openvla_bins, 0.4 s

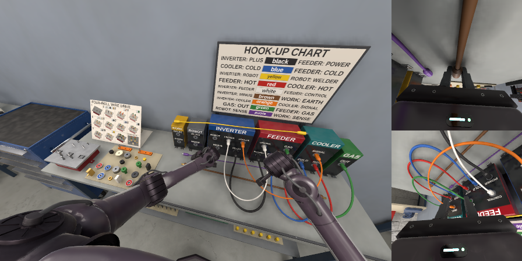R 376 172 569, 56 32 76, -53 -56 63, 36. L -45 220 827, -65 45 61, -24 64 -73, 23. Base. Camera 1607, 0 -75 -66

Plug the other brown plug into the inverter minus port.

127 126 129 129 123 127 84 108 87 88 162 154 135 0 128 128 128
